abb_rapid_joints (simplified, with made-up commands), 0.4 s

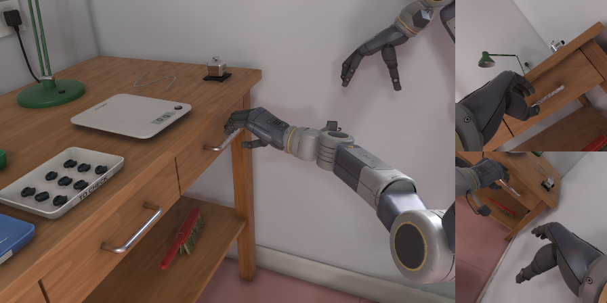R joints 88 25 -50 128 40 -105 -10, 356 -349 813, 0 0 -100, 100 0 0, 96, tips 15 -12 123, 21 106 124, 4 106 125, -13 107 122, -28 104 102. L joints -31 30 -25 55 -88 -43 103, 609 -146 732, 80 -14 -59, -58 10 -81, 29, tips 15 -25 124, 21 -69 126, 4 -69 125, -12 -70 122, -28 -72 109. Torso joints 435. Camera 259 604 1160, 40 -77 -49, -90 -43 -6
T_ROB_R: MoveAbsJ [87.5,24.7,-49.7,128.5,40.3,-104.9,-10.3], v10, fine, tool0;
T_ROB_R: g_MoveTo 96.0;
T_ROB_R: Set_thumb [14.9,-12.0,123.1];
T_ROB_R: Set_index [21.1,105.6,124.2];
T_ROB_R: Set_middle [3.9,106.3,125.3];
T_ROB_R: Set_ring [-12.6,106.7,121.6];
T_ROB_R: Set_little [-28.2,104.3,102.2];
T_ROB_L: MoveAbsJ [-31.3,29.6,-25.1,54.6,-88.0,-42.8,102.7], v10, fine, tool0;
T_ROB_L: g_MoveTo 29.4;
T_ROB_L: Set_thumb [15.1,-24.6,124.5];
T_ROB_L: Set_index [20.9,-69.0,125.7];
T_ROB_L: Set_middle [4.2,-68.9,125.4];
T_ROB_L: Set_ring [-12.4,-69.8,121.7];
T_ROB_L: Set_little [-27.6,-71.7,109.3];
Set_torso [435.2];

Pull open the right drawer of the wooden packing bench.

T_ROB_L: MoveAbsJ [-31.5,31.2,-26.2,51.1,-90.5,-43.7,107.0], v40, fine, tool0;
T_ROB_L: g_MoveTo 29.3;
T_ROB_L: Set_middle [4.1,-68.8,125.4];
T_ROB_L: Set_ring [-12.5,-69.7,121.7];
T_ROB_L: Set_little [-27.6,-71.5,109.4];
